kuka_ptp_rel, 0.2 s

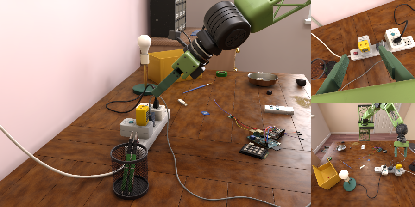R joints -18 57 60 -37 25 50, 1209 317 185, 69 -3 -72, -5 -100 0, 75. Torso joints 576. Base. Camera 1015 1091 453, 24 -90 -37, -97 -26 -2

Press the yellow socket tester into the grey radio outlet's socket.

END
